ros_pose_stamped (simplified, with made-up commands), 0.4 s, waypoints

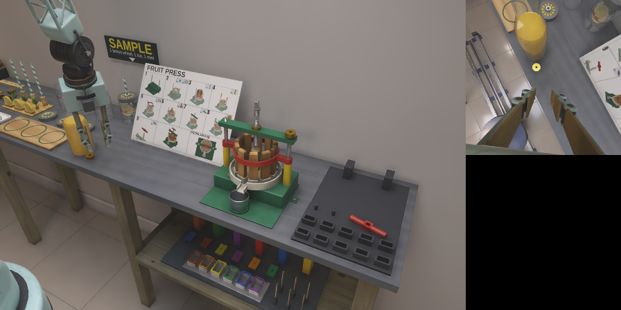R 619 321 103, 10 14 -99, 82 -57 1, 43. Camera -55 -586 737, 72 41 -56, 48 -88 -2
pose: {position: {x: 0.6194, y: 0.3210, z: 0.1028}, orientation: {x: -0.882, y: -0.463, z: -0.078, w: 0.036}}
gripper: {position: 0.0426}

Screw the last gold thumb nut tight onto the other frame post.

pose: {position: {x: 0.6408, y: 0.4052, z: 0.0793}, orientation: {x: -0.744, y: -0.660, z: -0.077, w: 0.068}}
gripper: {position: 0.0432}
